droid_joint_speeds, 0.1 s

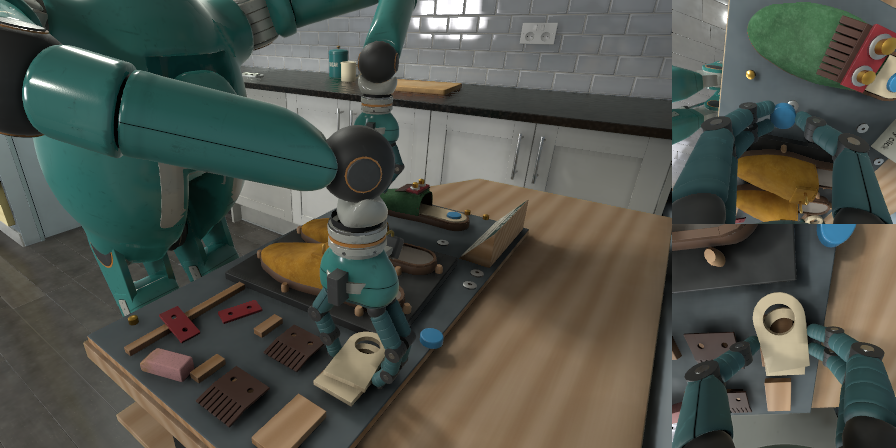R joints 86 41 -84 66 -90 73 -136, 574 -161 837, 3 1 -100, 100 0 3, 51, tips 0 -34 146, 12 33 146, -12 34 147. L joints 107 72 -112 126 -90 58 85, 362 225 892, 0 0 -100, 97 24 0, 22, tips 0 21 145, 12 -18 147, -12 -18 146. Torso joints 477. Base. Camera 778 -489 1192, -53 73 -43, 81 58 0

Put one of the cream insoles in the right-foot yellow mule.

[0.03, 0.02, 0.01, 0.03, 0.01, 0.03, -0.08, 0.62, 0.000, 0.000, 0.000, 0.000, 0.000, 0.000, 0.000, -0.018, 0.003, 0.00, 0.00, 0.00, 0.00, 0.00, 0.00, 0.00, 0.95, 0.000, 0.000, 0.000, 0.000, 0.000, 0.000, 0.000, 0.000, 0.000, 0.000, 0.000, 0.000, 0.00]
